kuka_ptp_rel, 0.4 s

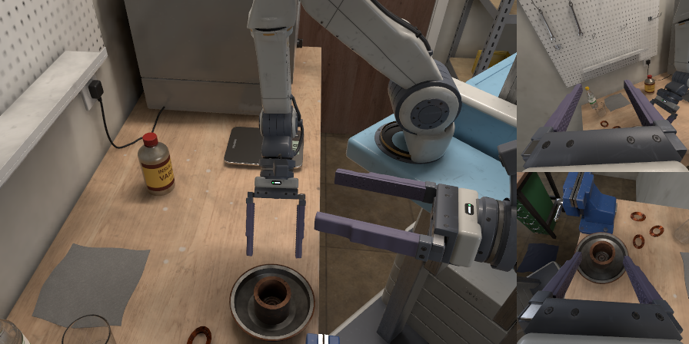R joints 43 41 144 94 45 -7, 579 -230 133, 47 53 -71, 74 -67 0, 80. L joints -9 5 145 124 68 15, 638 -62 446, 50 -86 -7, -86 -49 -17, 80. Torso joints 854. Camera 901 136 775, -46 -58 -67, -78 62 -1

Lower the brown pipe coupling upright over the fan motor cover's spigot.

END
